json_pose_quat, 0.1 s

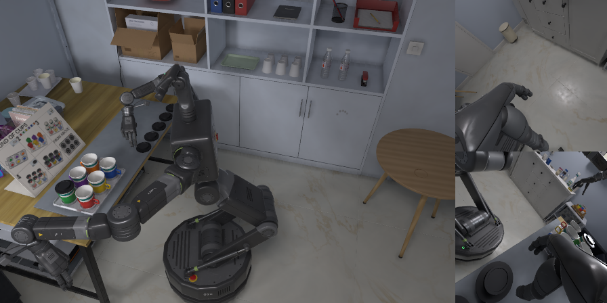R 357 -299 849, 0 0 -100, -7 100 0, 74, tips 15 2 125, 24 92 126, 6 91 126, -10 40 66, -21 39 59. L 496 552 942, 25 -9 -97, 83 -50 26, 93, tips 15 7 124, 24 -101 126, 6 -101 126, -10 -41 66, -22 -39 59. Base. Camera -85 1235 2094, -3 -75 -66, -100 5 -1
{"right": {"position": [0.357, -0.299, 0.849], "rotation": [0.002, -0.036, 0.999, 0.000], "gripper": 0.074, "thumb": [0.015, 0.002, 0.125], "index": [0.024, 0.092, 0.126], "middle": [0.006, 0.091, 0.126], "ring": [-0.010, 0.040, 0.066], "little": [-0.021, 0.039, 0.059]}, "left": {"position": [0.496, 0.552, 0.942], "rotation": [0.099, 0.860, 0.493, 0.087], "gripper": 0.093, "thumb": [0.015, 0.007, 0.124], "index": [0.024, -0.101, 0.126], "middle": [0.006, -0.101, 0.126], "ring": [-0.010, -0.041, 0.066], "little": [-0.022, -0.039, 0.059]}, "base": [0.000, 0.000, 0.000]}

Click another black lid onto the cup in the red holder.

{"right": {"position": [0.335, -0.325, 0.835], "rotation": [0.002, -0.072, 0.997, 0.001], "thumb": [0.015, 0.001, 0.125]}, "left": {"thumb": [0.015, 0.007, 0.125], "little": [-0.021, -0.039, 0.059]}}
